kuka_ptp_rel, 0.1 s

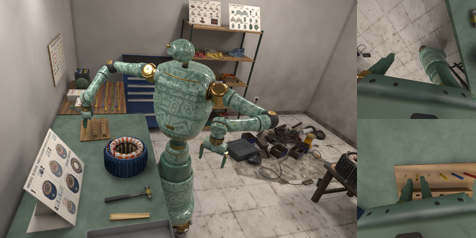R joints 47 88 -78 93 94 -57 56, 344 -571 884, 13 -7 -99, -51 -86 0, 20. L joints 64 81 -64 128 119 -109 81, 338 358 1040, 0 -1 -100, 0 -100 1, 110. Torso joints 401. Base. Camera 1245 585 1772, -78 -38 -49, -49 86 11

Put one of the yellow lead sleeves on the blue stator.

R: PTP_REL {A1 -0.27, A2 -0.46, A3 -0.16, A4 -0.57, A5 -0.24, A6 0.52, A7 -0.22}
